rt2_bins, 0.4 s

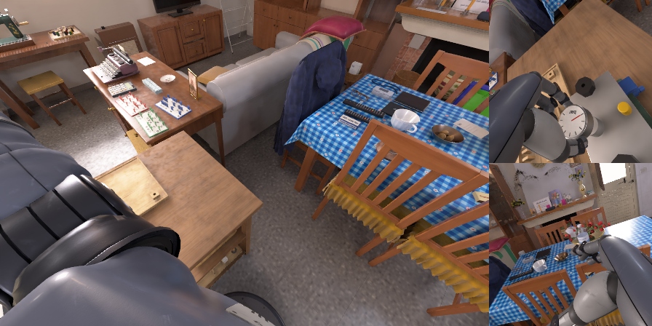R 407 -451 529, 61 63 -48, 78 -59 22, 96, tips 15 -12 123, 21 106 124, 4 106 125, -13 107 122, -28 104 102. L -60 557 180, 0 -1 -100, -97 22 0, 26, tips 15 -18 124, 15 -74 125, 6 -45 63, -10 -43 56, -22 -41 51. Base. Head 35 51. Camera 112 44 748, 52 36 -78, 57 -82 0

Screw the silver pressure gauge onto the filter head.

0 128 128 128 128 128 128 0 128 128 128 128 128 128 128 128 128 128 128 128 128 128 128 129 126 124 128 128 128 225 128 128 128 128 128 128 128 128 128 128 128 128 128 128 128 128 128 128 128 128
